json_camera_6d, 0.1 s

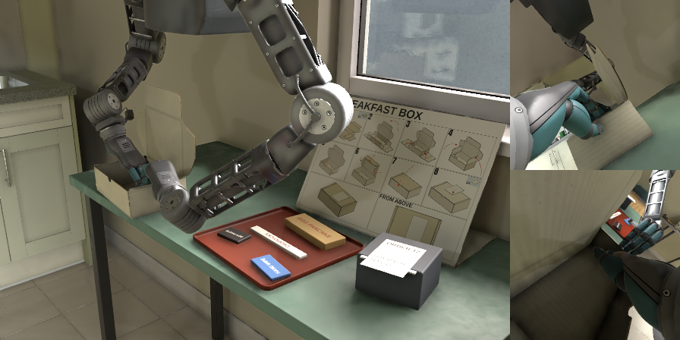R -318 48 1376, -10 90 42, 75 35 -56, 27, tips 55 104 74, 27 143 97, 4 149 107, -18 143 100. L -234 36 1275, -40 27 88, 25 95 -18, 13, tips 15 -33 125, 21 -61 125, 4 -60 125, -13 -61 121. Base. Camera 1330, 0 -94 -33
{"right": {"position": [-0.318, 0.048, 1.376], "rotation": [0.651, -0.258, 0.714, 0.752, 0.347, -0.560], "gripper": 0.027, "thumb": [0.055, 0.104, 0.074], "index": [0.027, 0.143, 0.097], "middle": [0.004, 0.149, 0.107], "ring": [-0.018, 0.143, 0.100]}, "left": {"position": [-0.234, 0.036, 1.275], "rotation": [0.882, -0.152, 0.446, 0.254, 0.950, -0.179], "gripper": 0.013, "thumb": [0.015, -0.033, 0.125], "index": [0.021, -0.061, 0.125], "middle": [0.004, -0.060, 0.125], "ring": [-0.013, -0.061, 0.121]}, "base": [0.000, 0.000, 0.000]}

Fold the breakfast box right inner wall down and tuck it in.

{"right": {"position": [-0.315, 0.047, 1.372], "rotation": [0.654, -0.257, 0.711, 0.749, 0.349, -0.563], "gripper": 0.033, "thumb": [0.056, 0.104, 0.074], "index": [0.026, 0.143, 0.097], "middle": [-0.001, 0.161, 0.092], "ring": [-0.019, 0.148, 0.094]}, "left": {"position": [-0.237, 0.042, 1.282], "rotation": [0.883, -0.151, 0.445, 0.249, 0.953, -0.171], "gripper": 0.000, "thumb": [0.016, -0.038, 0.124], "index": [0.021, -0.060, 0.125], "middle": [0.004, -0.060, 0.125], "ring": [-0.013, -0.061, 0.122]}, "base": [0.000, 0.000, 0.000]}
